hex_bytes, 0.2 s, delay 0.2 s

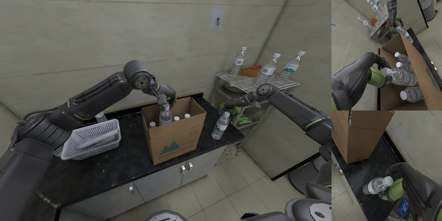R 365 457 479, 1 100 -2, -77 2 63, 52, tips 15 13 124, 24 80 125, 6 81 125, -10 40 66, -21 40 59. L 2 320 393, -5 98 18, -81 7 -58, 20, tips 15 -29 124, 24 -63 125, 6 -65 125, -10 -43 56, -22 -42 51. Base. Head -12 41. Camera 1443, 0 65 76, 100 0 0

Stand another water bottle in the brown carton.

80080080080080080075780080080080080080080080080080080080080080080085F8269BF800800800F1D800800800800800800800800800800800800800800800800800800800800
